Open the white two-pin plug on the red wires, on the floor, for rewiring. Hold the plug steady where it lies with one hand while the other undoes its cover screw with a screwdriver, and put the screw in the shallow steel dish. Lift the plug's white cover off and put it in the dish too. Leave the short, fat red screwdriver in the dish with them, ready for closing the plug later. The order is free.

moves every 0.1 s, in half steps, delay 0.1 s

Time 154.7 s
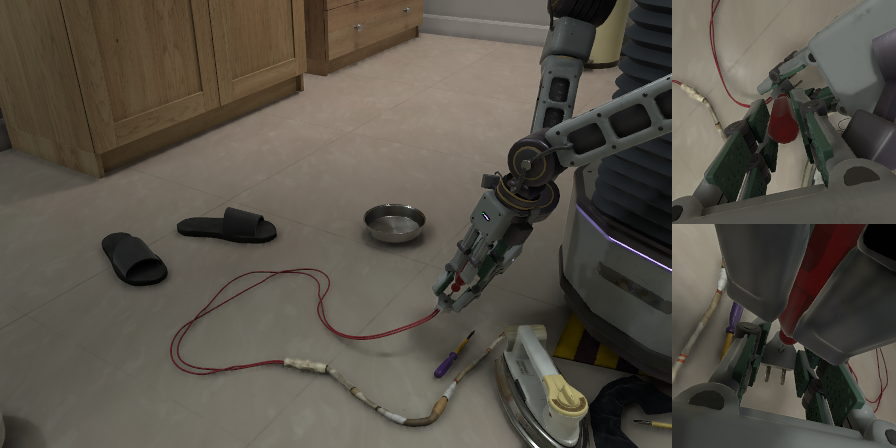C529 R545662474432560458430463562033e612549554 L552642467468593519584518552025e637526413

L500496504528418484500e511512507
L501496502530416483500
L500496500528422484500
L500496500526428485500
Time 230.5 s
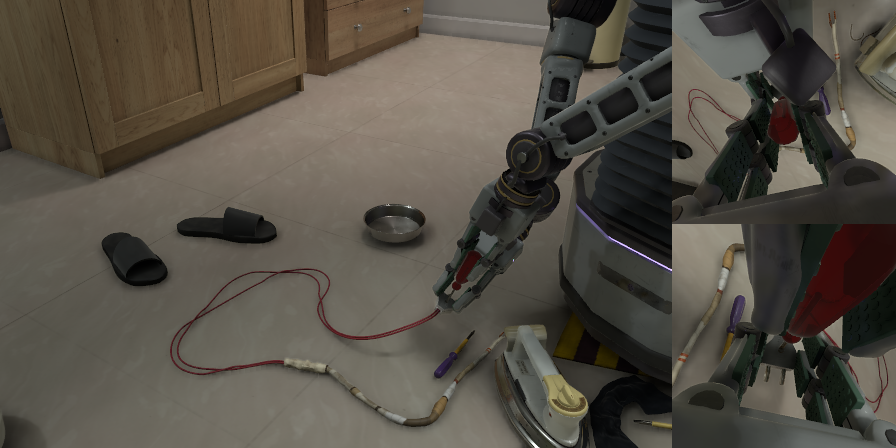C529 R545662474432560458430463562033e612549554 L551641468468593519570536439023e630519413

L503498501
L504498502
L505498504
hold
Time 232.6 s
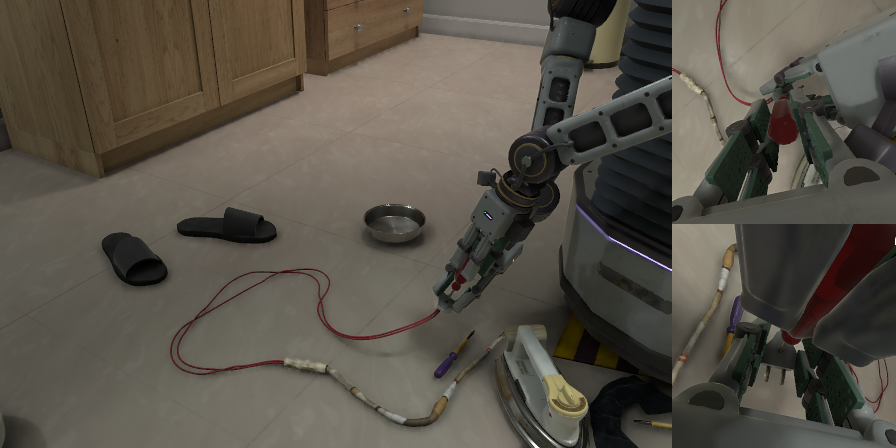C529 R545662474432560458430463561033e612549554 L551641468468593519573512567023e638528413

L502496499530416483500
L501496497530418483500
L500496500528418484500
L501498502526420485500e508506509
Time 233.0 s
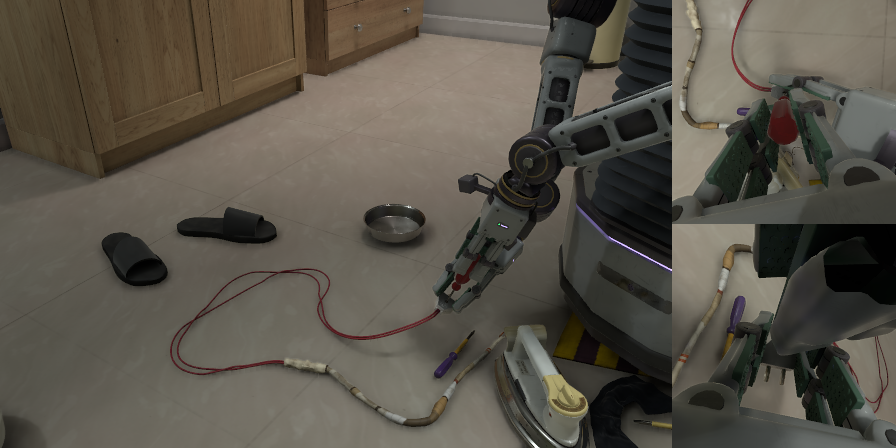C529 R545662474432560458430463562033e612549554 L551641468468593520519486597023e641531413

L501496502524426486500e500500504
L499496498524432486500e499500503
L500496500524434486500e499502503
L500496500523434487500e498500501
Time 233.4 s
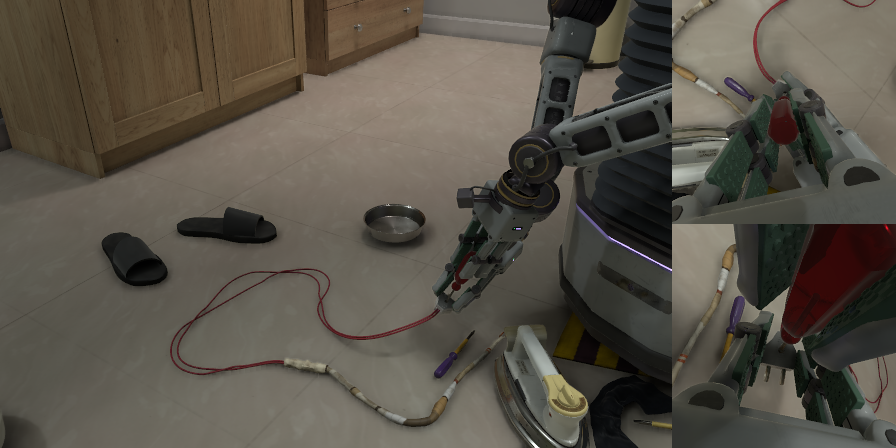C529 R545662474432560458430463562033e612549554 L552641468468593519463469588023e642532414

L500496500523434487500e497498502
L500494500517448490500
L503492498510474497500
L504490500499502503500
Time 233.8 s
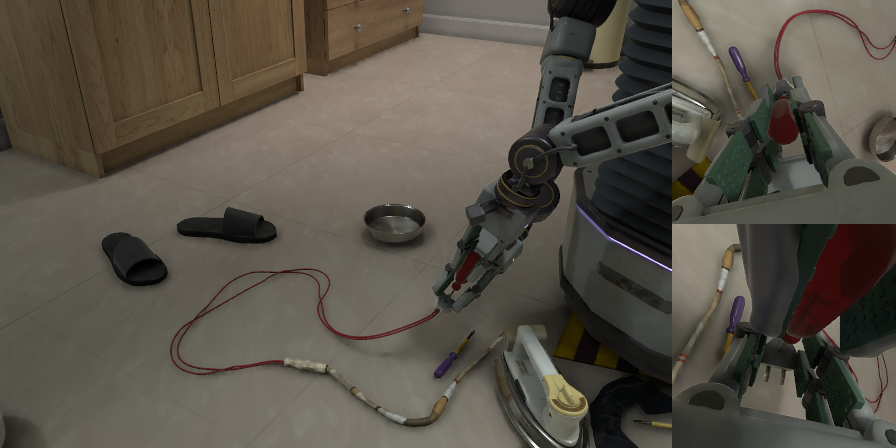C529 R545662474432560458430463562033e612549554 L552641468468593519426463557023e642532414

L503490498492522507500
L502492499484544509500
L502496499477568513500
L500496500472582516500
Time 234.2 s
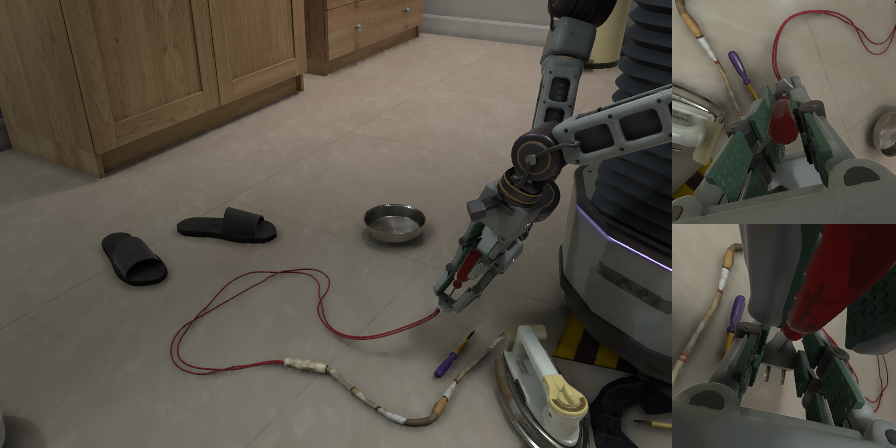C529 R545662474432560458430463562033e612549554 L552640468467593519437464568023e642532412

L500496500470584517500e477480497
L503496501470584517500
L502496499471584519500
L502496499473582518500
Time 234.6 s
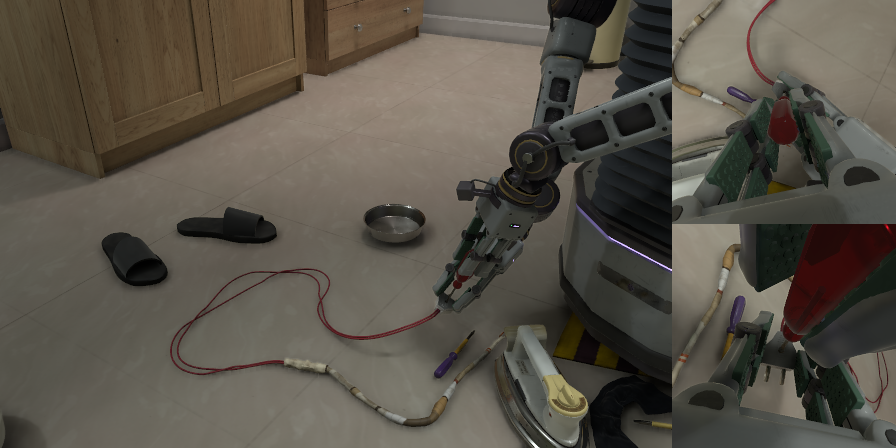C529 R545662474432560458430463562033e612549554 L552640468468593519494478597023e638528411

L501496502472582516500e481480504
L499496503470582517500
L500496500470582517500
L501496497473582518500e486482503
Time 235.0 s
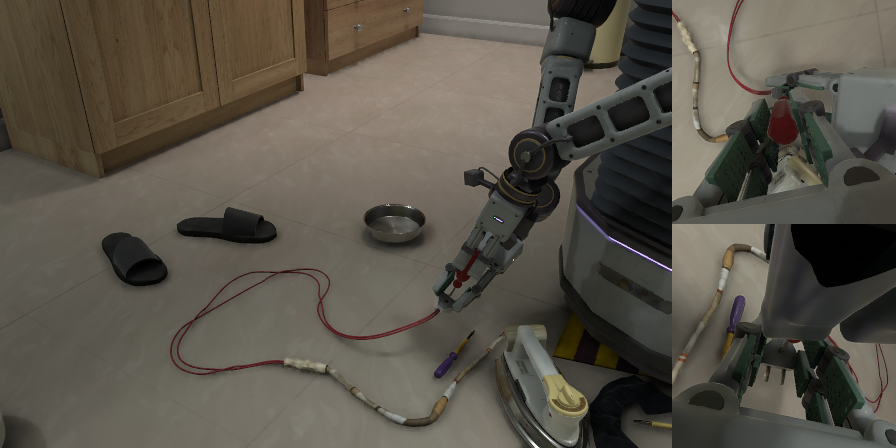C529 R545662474432560458430463562033e612549554 L552640468468593519553501584023e635524411

L502496499473584518500
L501496502470584517500
L504496502470582517500
L502496499471582519500e484484504
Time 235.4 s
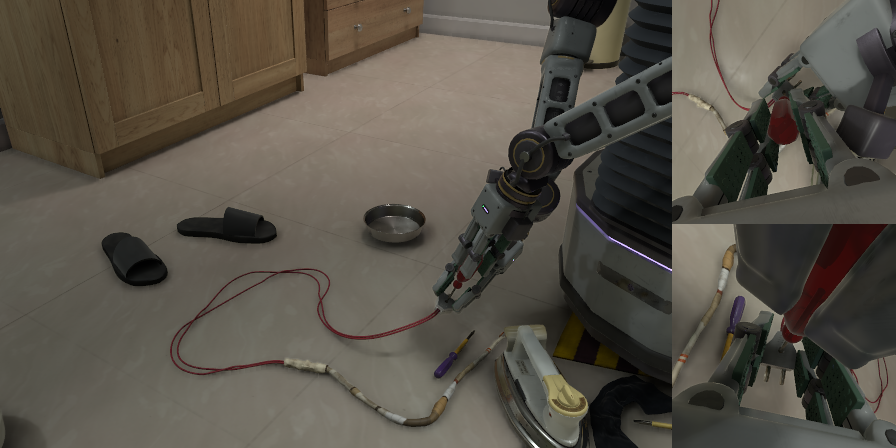C529 R545662474432560458430463562033e612548554 L552640468468593519591524535023e632521412

L502496499473582518500
L501496502472582516500
L500496500474578515500
L500498500478562515500
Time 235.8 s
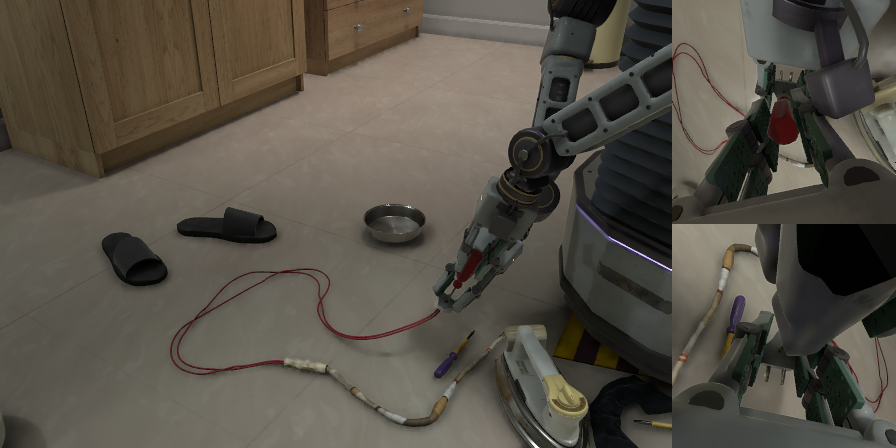C529 R545662474432560458430463562033e612549554 L552640468468593519591536479023e629518413

L499498498485542511500e509512499
L498498501491522505500
L499500498e513516502
L501500502
